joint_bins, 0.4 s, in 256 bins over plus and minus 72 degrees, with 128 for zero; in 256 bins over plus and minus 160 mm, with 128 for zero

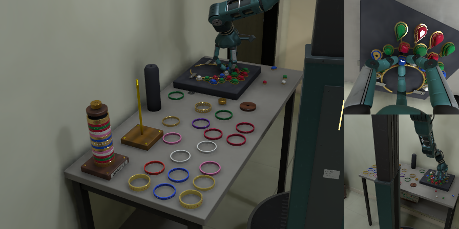R joints -77 30 39 -39 -81 -68, 239 394 49, 0 0 -100, -91 40 0, 18, tips 0 -18 152, 18 10 153, -12 7 151. Torso joints 830. Base. Camera -1338 158 739, 83 25 -49, 26 -96 -5

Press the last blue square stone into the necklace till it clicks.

128 126 134 128 125 125 41 128 128 128 126 127 128 127 128 129 128 128 128 128
